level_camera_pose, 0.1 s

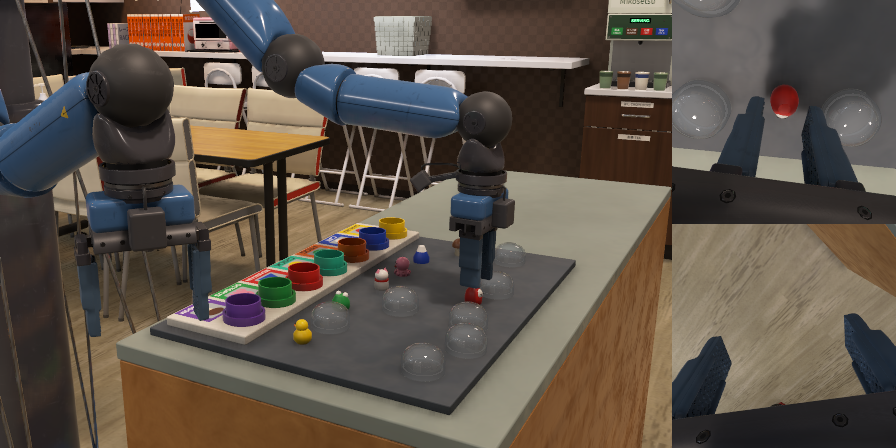R -188 287 701, 0 100 0, 93 0 38, 94. L 201 365 1031, 0 100 0, 55 0 83, 33. Base. Camera 1226, 0 27 96, 100 1 0
R453572425500600500593500538094 L550591508500600500555500583033 B500500500

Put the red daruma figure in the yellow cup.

L550594508
